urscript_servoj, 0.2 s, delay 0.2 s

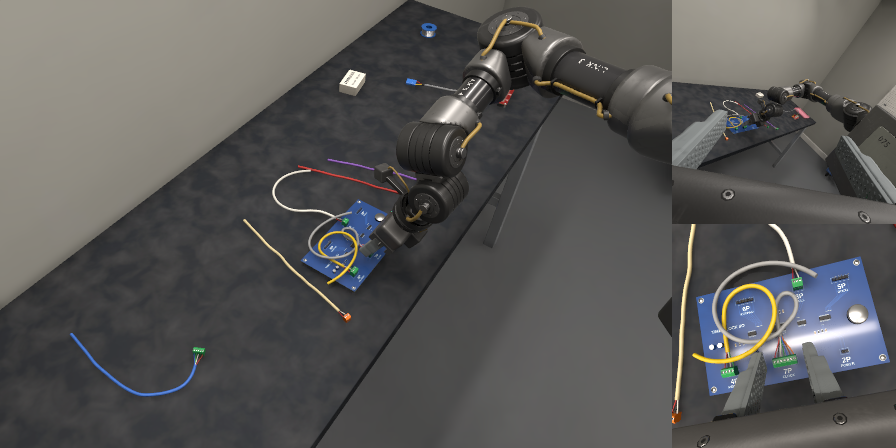R joints 45 76 -70 123 -73 -49 -4, 387 -522 41, 33 -33 -88, -71 -71 0, 38. L joints 63 40 -27 107 -59 39 -85, 478 116 467, -17 -98 -7, -94 14 31, 110. Torso joints 755. Camera 617 120 832, -16 -65 -74, -98 19 4
servoj([0.7929, 1.3289, -1.2205, 2.1486, -1.2736, -0.8529, -0.0708]) # right
rq_move(168) # right
servoj([1.1054, 0.6994, -0.4723, 1.8739, -1.0373, 0.6880, -1.4807]) # left
rq_move(0) # left
set_torso([0.755])

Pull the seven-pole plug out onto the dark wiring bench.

servoj([0.7659, 1.3253, -1.2262, 2.1252, -1.2141, -0.8680, -0.1168]) # right
